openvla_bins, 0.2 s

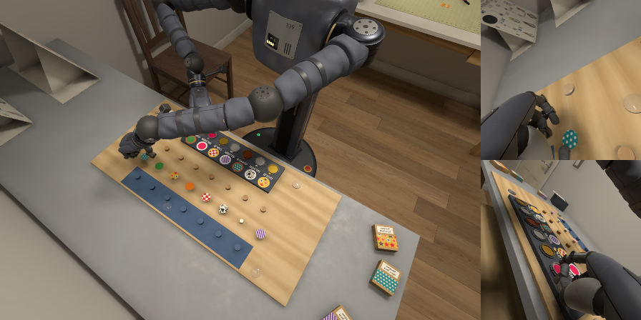R -123 -139 971, 6 79 61, 18 59 -79, 0, tips 33 78 94, 29 109 122, 5 41 64, -10 37 58, -22 37 55. L -335 -20 873, -1 54 84, 94 29 -18, 20, tips 17 -23 106, 17 -71 108, 6 -43 74, -10 -40 66, -21 -39 59. Base. Camera 1582, 1 -54 -84

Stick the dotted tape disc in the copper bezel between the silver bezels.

123 123 125 128 128 128 0 128 128 128 128 128 128 128 128 128 128 128 128 128 128 128 128 129 129 128 128 128 52 128 128 128 128 128 128 128 128 128 128 128 128 128 128 128 128 128 128
